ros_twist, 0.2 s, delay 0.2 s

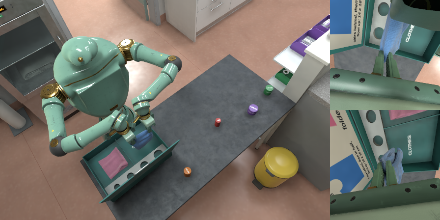R 486 -53 246, 19 6 -98, -98 1 -19, 7. L 486 54 247, 18 -7 -98, -98 0 -18, 8. Base. Camera 1030 -156 1398, -44 26 -86, 62 78 -8

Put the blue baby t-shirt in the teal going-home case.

right_twist: {linear: {x: 0.080, y: -0.002, z: -0.054}, angular: {x: 0.01, y: -0.30, z: 0.00}}
right_gripper: {position: 0.006}
left_twist: {linear: {x: 0.079, y: -0.002, z: -0.057}, angular: {x: 0.01, y: -0.31, z: 0.01}}
left_gripper: {position: 0.006}
cmd_vel: {linear: {x: 0.000, y: 0.000}, angular: {z: 0.00}}
